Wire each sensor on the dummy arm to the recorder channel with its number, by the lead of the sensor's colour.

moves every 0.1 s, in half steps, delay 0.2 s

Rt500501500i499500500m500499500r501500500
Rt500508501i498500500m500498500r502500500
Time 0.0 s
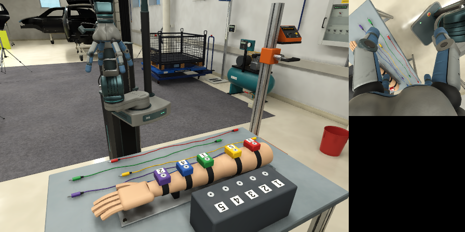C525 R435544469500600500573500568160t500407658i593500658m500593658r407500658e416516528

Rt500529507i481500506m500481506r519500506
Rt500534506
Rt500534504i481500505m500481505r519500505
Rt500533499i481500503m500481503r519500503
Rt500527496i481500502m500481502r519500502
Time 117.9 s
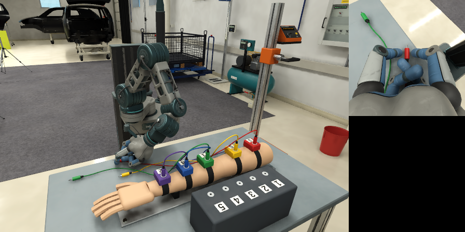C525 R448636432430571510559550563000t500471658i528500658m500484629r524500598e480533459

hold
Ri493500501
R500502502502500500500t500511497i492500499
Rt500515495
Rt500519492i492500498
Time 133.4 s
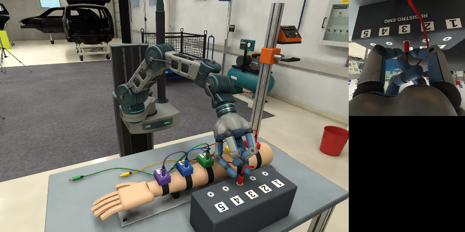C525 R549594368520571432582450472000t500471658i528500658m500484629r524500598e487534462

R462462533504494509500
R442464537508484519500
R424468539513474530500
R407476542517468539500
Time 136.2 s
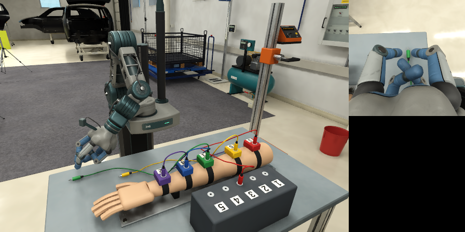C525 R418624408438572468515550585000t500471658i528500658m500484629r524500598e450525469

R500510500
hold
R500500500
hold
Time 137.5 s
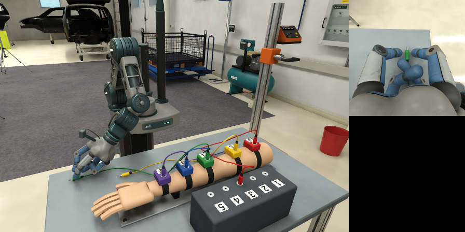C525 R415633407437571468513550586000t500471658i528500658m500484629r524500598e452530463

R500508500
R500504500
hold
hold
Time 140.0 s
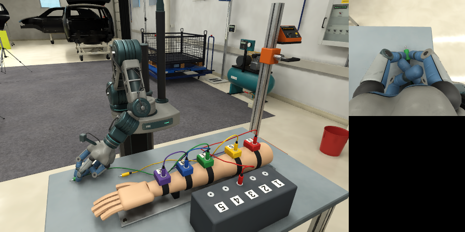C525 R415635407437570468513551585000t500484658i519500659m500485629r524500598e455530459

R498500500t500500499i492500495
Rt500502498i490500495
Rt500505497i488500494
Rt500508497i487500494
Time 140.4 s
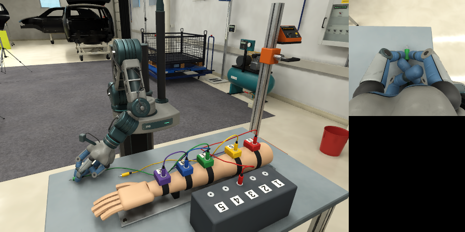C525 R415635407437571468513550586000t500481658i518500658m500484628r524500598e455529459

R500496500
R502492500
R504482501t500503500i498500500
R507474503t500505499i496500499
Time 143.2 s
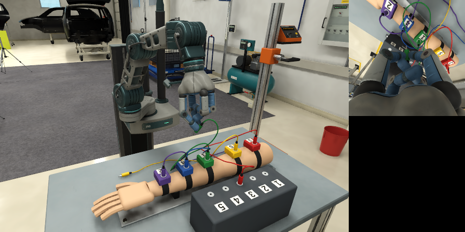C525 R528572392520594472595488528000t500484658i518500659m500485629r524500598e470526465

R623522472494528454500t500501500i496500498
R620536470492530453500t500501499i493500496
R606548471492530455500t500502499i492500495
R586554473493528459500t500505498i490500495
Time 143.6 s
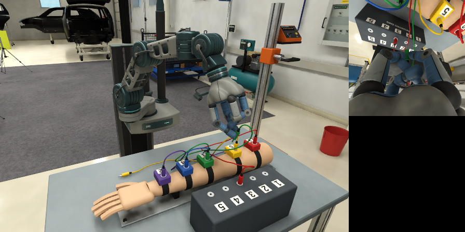C525 R554576386540583462591461510000t500482658i519500659m500485629r524500598e476532461

R563558478495520466500t500507497i488500494
R541556483495512478500t500509496i487500494
R523548485497506488500e509526492
R512536489e505522493
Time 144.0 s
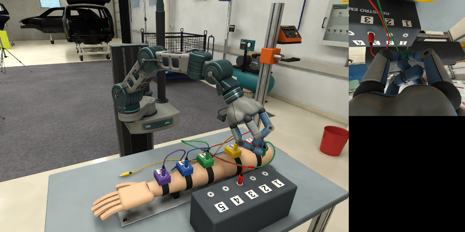C525 R568587381551572453581441498000t500482658i517500658m500484628r524500598e481537460

R505524495t500502499i498500500
R502514498t500504499i497500500
Rt500506498i495500499
Rt500508497i491500497
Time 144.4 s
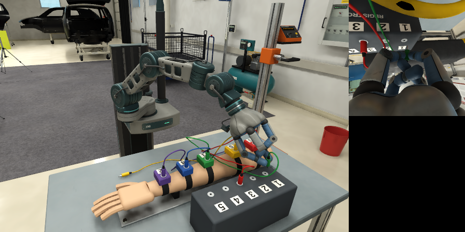C525 R570592380552570452580439498000t500482658i519500659m500484628r524500598e482540459

Rt500509496i489500495
Rt500510495i487500494
hold
hold
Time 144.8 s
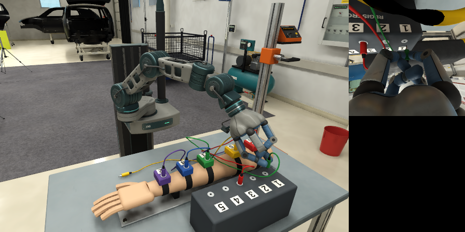C525 R570593380552570452580439498000t500483658i518500659m500485629r524500598e482540458

hold
hold
R500506500
R500510500
R500510500
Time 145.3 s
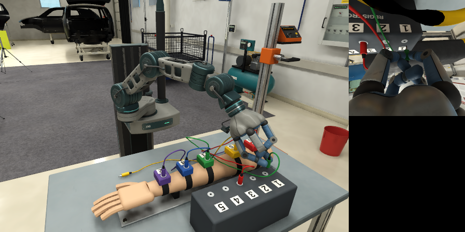C525 R570593380552570452580439498000t500483658i518500659m500485629r524500598e482540458

R500506500
hold
hold
hold
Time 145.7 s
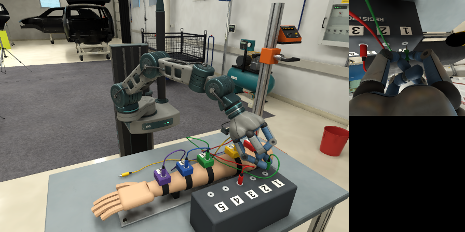C525 R570595379552570452580439498000t500483658i518500659m500485629r524500598e482541458

R500500500
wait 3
R500500500497500503500
R500502500495500505500
R502502502495500505500
R502504502497500505500
R500506500
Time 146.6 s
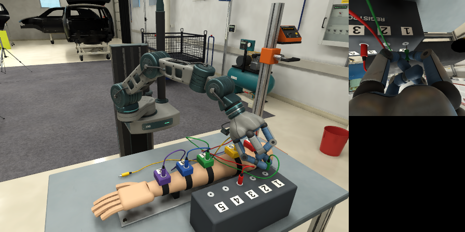C525 R570595379551570450581441499000t500483658i518500659m500485629r524500598e483541459

R500508500
R500508498
R500508500
R500508500t500501499i496500497
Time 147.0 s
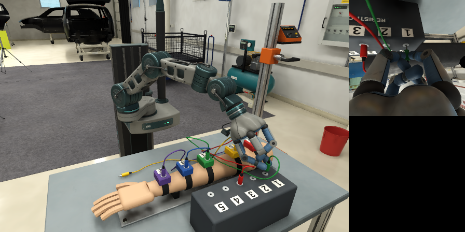C525 R570596379550571450582442500000t500484658i518500659m500485629r524500598e484541459

R500506500i495500496
R500506500t500502499
Rt500504499i492500495
Rt500505499i490500495
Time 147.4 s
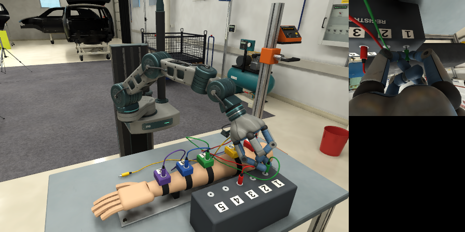C525 R570597379550571449582442500000t500483658i518500658m500484628r524500598e484541459

R502504500t500507499i487500495
hold
R502504502500502500500
R502506502500506500500
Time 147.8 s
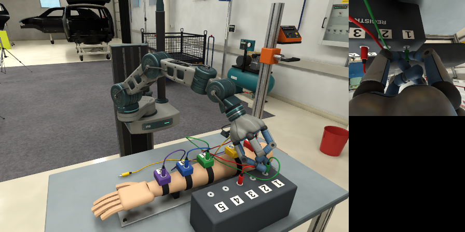C525 R570597379549571449582442500000t500483659i518500658m500485629r524500598e484541459

R501508504500510500500t500501497i497500499
R502510500500498500500t500502496i496500499
R503512495500482502500t500502494i495500498
R500508492500488500500t500504495i495500498
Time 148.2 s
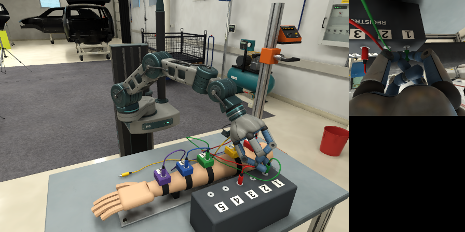C525 R570597380548570447582442497000t500483658i517500658m500485629r524500598e485541460

R498502498500502500500t500505497
R501500504500508500500t500504501i500500499
Rt500502502i502500501
Rt500501502i503500501
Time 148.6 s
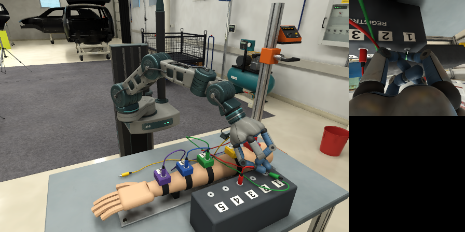C525 R570599379550571450582443501000t500484655i512500656m500484627r524500597e484541459

hold
Rt500501500i502500501
R500498500
R498490502
R499480504
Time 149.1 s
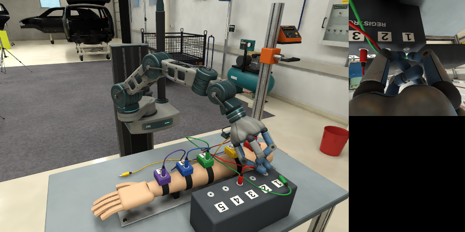C525 R570599379549571449582443500000t500483658i515500657m500485629r524500598e484541459

R499470504
R502464502500502500500
R509460494501510504500
R518460488501520506500
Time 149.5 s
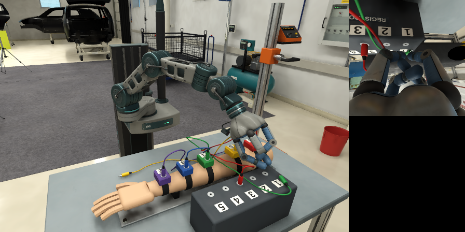C525 R570593380549571449582443499000t500483658i515500657m500485629r524500598e484539460

R525472482502528508500
R526486476502532510500
R527500472502532510500
R531510471500532510500
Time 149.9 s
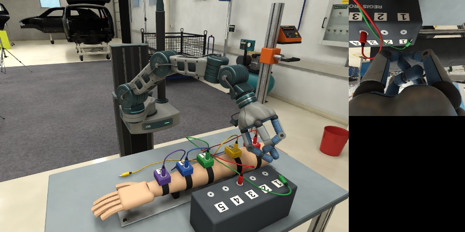C525 R574587375534574442583448482000t500483658i515500657m500485629r524500598e497541460

R529522471500534510500
R525530474500532510500
R517532482500524508500
R508528488499514504500
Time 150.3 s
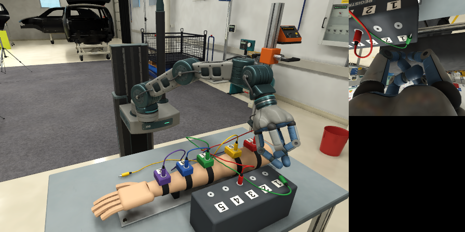C525 R579591370518577438581453465000t500483658i515500657m500485629r524500598e520550459

R503520493
R501514494
hold
hold
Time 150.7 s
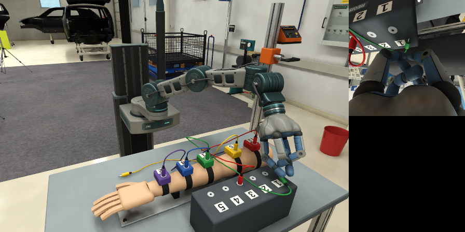C525 R580595368512577437580455460000t500483658i515500657m500485629r524500598e527555460

hold
Rt500499499i503500500
Rt500491500i507500500
Ri507500500
Rt500493500i508500500
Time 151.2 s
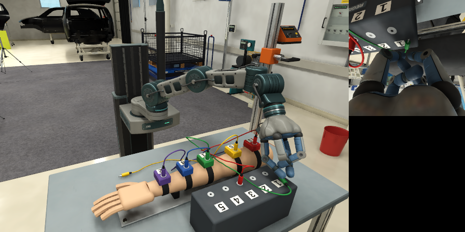C525 R580595368512577437580454460000t500481657i518500657m500484628r524500598e527555460

Ri506500500
hold
hold
hold
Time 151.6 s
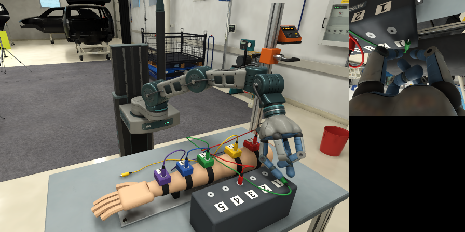C525 R580595368512577437580454460000t500474658i526500657m500484628r524500598e527555460

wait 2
R500508500
R500514500e499512494
R500520500500502500500
R500522500
R500518500
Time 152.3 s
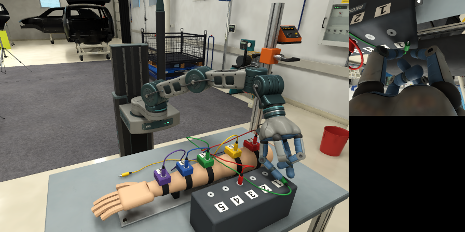C525 R580597368512577437580455460000t500474658i526500657m500484628r524500598e527557459

R500514498
R500508500
R500510500
Rt500497501i503500501
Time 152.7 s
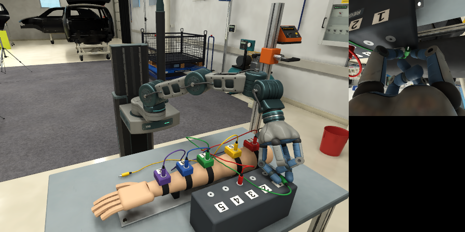C525 R580600368512576436579454460000t500475657i525500657m500484628r524500598e526557459

Rt500495502i504500502
Rt500494503i506500503
Rt500492503i507500503
Rt500491504i509500504
Rt500509502i493500501
Rt500510502
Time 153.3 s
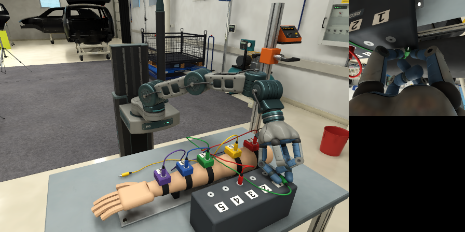C525 R580600368512576436579454460000t500475657i525500657m500484628r524500598e526557459

hold
Rt500502501i499500501
Rt500500501i502500501
Rt500499501
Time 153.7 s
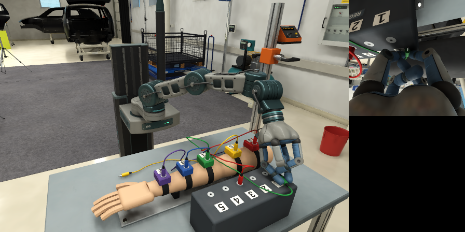C525 R580600368512576437579454460000t500482660i520500659m500485629r524500598e526557459

Rt500498501i503501501
Rt500498501i503501501
Rt500497502i504501502
Ri504502502
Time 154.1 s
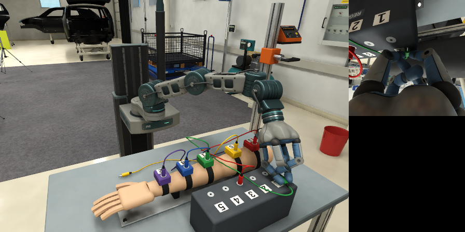C525 R580600368512576436579454460000t500482661i521500659m500485629r524500598e526557459

Rt500496502i505502502
Ri505503502
Ri505503502
Rt500495502i506504502
R502508498i506505502
R502506498
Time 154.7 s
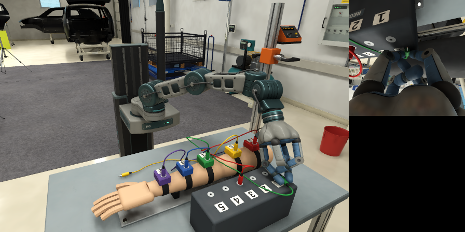C525 R580600368512576436579454460000t500482661i521500660m500485629r524500598e526557459

R500504498
R500504498
Ri502500501
Ri499500501
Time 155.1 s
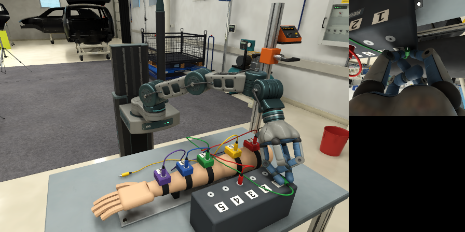C525 R581600368512576437579454460000t500480662i523500660m500485629r524500598e526557459

Ri497500500
Ri496500500
Ri496500500
hold
Ri496500500
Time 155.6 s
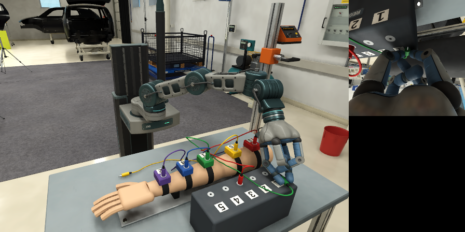C525 R581600368512576437579454460000t500480662i521500661m500484629r524500598e526557459

Ri496500500
Ri496500500
R500500500
Ri496500499
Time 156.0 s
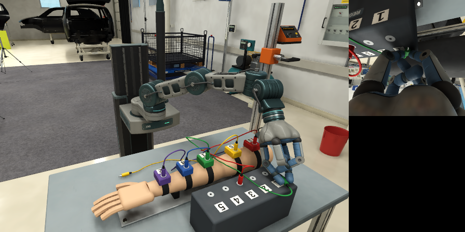C525 R581600368512576436579454460000t500480662i519500662m500484629r524500598e526557459

Ri496499499
Ri497499500
Ri498499501
Rt500498501i498499501
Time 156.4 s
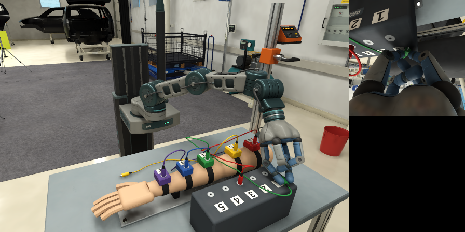C525 R581600368512576437579454460000t500479663i517500662m500484629r524500598e526557459

Ri498499501
Ri498498500
Ri497498500
Ri497498499
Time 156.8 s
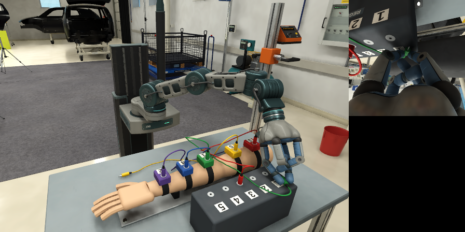C525 R581599368512576437579454460000t500479663i517500664m500484629r523500598e526557459

R500504498i497498499
R500506498t499499500i496498499
Rt499499500i497497500
Rt499499500i496497500
Rt499499500i496497499
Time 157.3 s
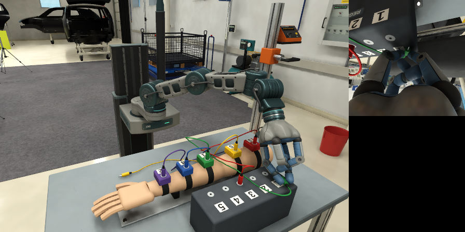C525 R581599368512576437579454460000t500479663i516500664m500484629r523500598e526557459

Rt499499500i495497499
Rt499499501i495496499
Rt500494500i507500501
Rt500491499
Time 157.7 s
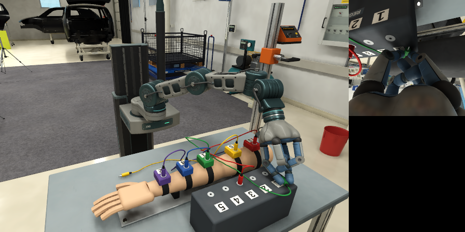C525 R581600368512576437579454460000t500479662i517500665m500484629r522500598e526557459

Rt500490498i508500501
Rt500487499i508500501
Rt500488501i508500500
Rt500490504
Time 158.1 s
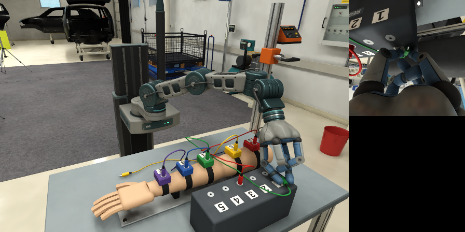C525 R580599368512576436579454460000t500474660i519500664m500484629r523500598e526557459

Rt500499504i508500500
Ri507500500
Ri507500500
hold
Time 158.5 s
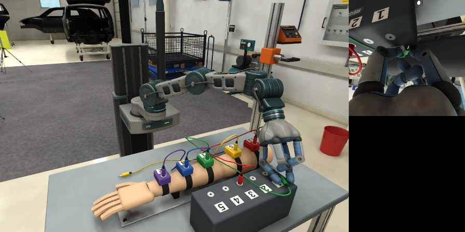C525 R580599368512576436579454460000t500472662i525500663m500484629r523500598e526557459

hold
Rt500490497i501500499
hold
Rt500490497
Rt500487497i503500500
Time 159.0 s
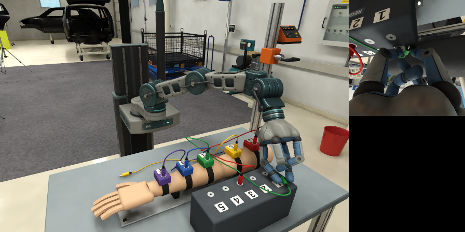C525 R580599368512576436579454460000t500472660i525500662m500484629r523500598e526557459

Rt500481500i504500501
Rt500476503i506500502
Rt500494505i501500501
Rt500506504
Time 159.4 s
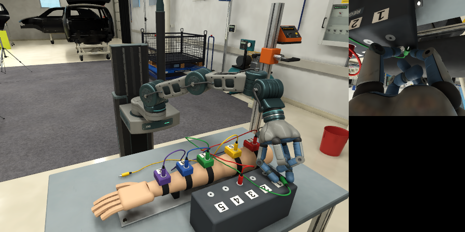C525 R581599368512576436579454460002t500463656i527500661m500484629r523500598e526557459

hold
hold
Ri499500500
hold
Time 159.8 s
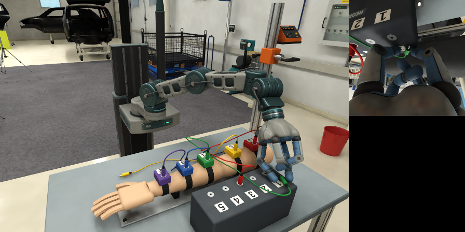C525 R580599368511577437579455459000t500468659i527500662m500484629r523500598e526557459

Ri500500501
R506504499i501500501
R506494501
R505480505499502496500i502500501
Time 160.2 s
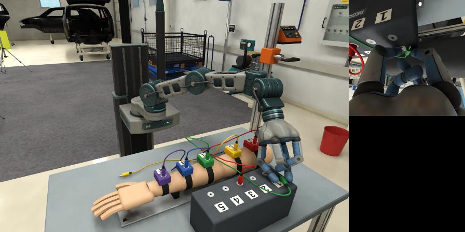C525 R580599368511577437579455459000t500469659i525500662m500484629r523500598e526557459

R502464510500508492500
R496460511504522479500i504500499
R498472509504532471500i507500499
R499490504502522479500i507500499
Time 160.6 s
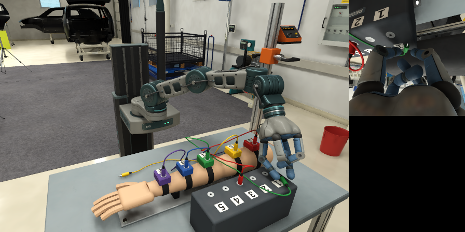C525 R580594370512576437576452456000t500468660i527500663m500484629r523500598e527554461

Ri506500499
Ri502500498
R502500500
Ri498500497
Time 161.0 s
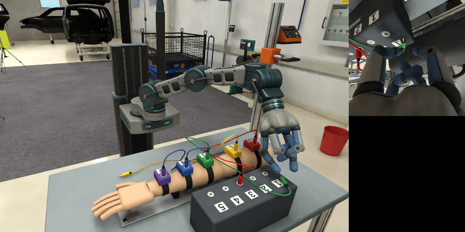C525 R580592371513576436563444446000t500468660i534500662m500484629r523500598e526554461

Ri497500497
hold
R500498500502502498500
R498496502502512489500
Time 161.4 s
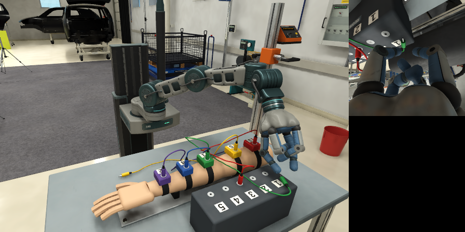C525 R580592371513576436563444446000t500468660i531500658m500484629r523500598e526554461

R497494503503520483500
R497494503504522481500
R497494505504522481500
R497492505504522481500
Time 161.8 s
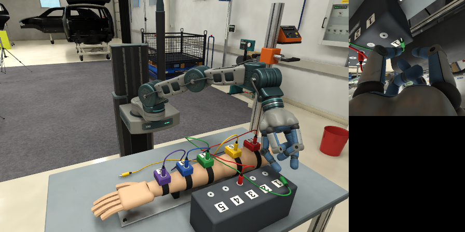C525 R580591371513576436551439439000t500468660i531500658m500484629r523500598e525555461

R497492503504524481500
R497494503506524480500
R499494506505528474500
R495494505506542462500
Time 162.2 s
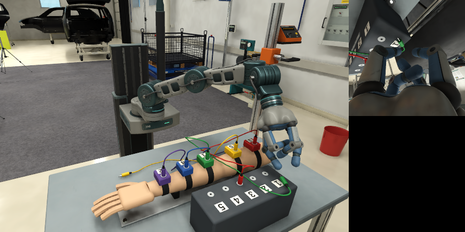C525 R580589372513576436531436430000t500468660i531500658m500484629r523500598e526556461

R497496507508554449500e503534497
R500502508511560445500e502524498
R500504508511562445500e495514503
R497504507511564445500e493502504
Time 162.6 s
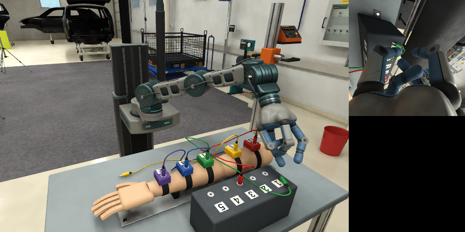C525 R579589373515575435482438424000t500468660i531500658m500484629r523500598e525561460

R500506508508564443500e489504506
R502510508508562443500e489504504
R499512506510562443500e493508504
R499510506510562443500e497510505
